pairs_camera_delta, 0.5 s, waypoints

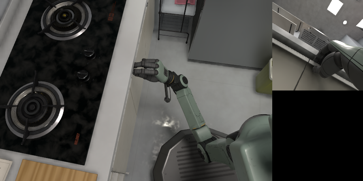R -10 -85 993, -99 -11 -5, 9 -35 -93, 8, tips 20 43 148, 31 70 150, 8 71 148, -13 50 71. Base. Camera 1615, -6 -36 -93

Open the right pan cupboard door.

position x=+36 y=+4 z=-4 rotation rx=+0.1 ry=-1.0 rz=-2.7 grip=-8 thumb thumb_x=+4 thumb_y=+32 thumb_z=-14 index index_x=-4 index_y=-18 index_z=-8 middle middle_x=-1 middle_y=-13 middle_z=-6 ring ring_x=+0 ring_y=+1 ring_z=-4 | base forward=+0 left=+0 turn_left=+0.0
